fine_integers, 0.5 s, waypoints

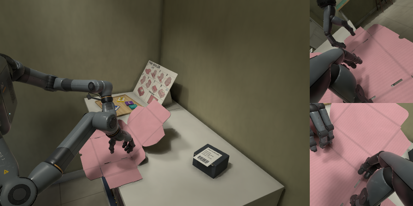R 524 -153 70, -17 16 -97, 96 26 -12, 50, tips 17 14 124, 27 80 125, 6 80 125, -16 80 121. L 522 51 67, 0 1 -100, -2 100 1, 96, tips 17 13 122, 29 -106 124, 6 -107 125, -18 -107 121. Base. Camera 327 -946 681, 39 82 -42, 91 -41 3
52382,-15348,6971,-17868,-22972,-369,4952,1717,1419,12359,2659,8022,12464,560,8020,12486,-1555,8003,12111,52169,5141,6747,350,-31371,-233,9600,1687,1310,12180,2902,-10564,12355,560,-10735,12481,-1802,-10725,12064,0,0,0

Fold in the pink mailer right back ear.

56293,-25676,7860,-15005,-22832,-551,4033,1716,1833,12357,2642,7599,12459,560,7757,12427,-1557,7781,12111,52126,1590,13,395,-31399,-173,9600,1675,1311,12197,2927,-10661,12365,560,-10768,12497,-1829,-10705,12069,-1,0,2
